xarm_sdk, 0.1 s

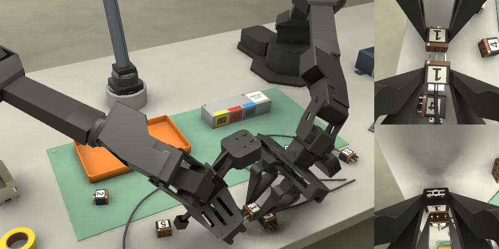R 481 -19 45, -1 56 -83, -100 0 1, 24. L 481 34 45, -2 -58 -82, -100 2 2, 24. Camera 853 -314 577, -70 40 -59, 49 87 0
right.set_servo_cartesian([481.3, -18.8, 44.7, 179.4, 33.9, -90.2])
right.set_gripper_position(311)
left.set_servo_cartesian([480.5, 34.0, 45.3, 178.8, -35.3, -90.4])
left.set_gripper_position(308)

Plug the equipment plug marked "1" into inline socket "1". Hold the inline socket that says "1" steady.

right.set_gripper_position(262)
left.set_servo_cartesian([479.3, 31.2, 39.6, 179.3, -36.3, -90.7])
left.set_gripper_position(258)
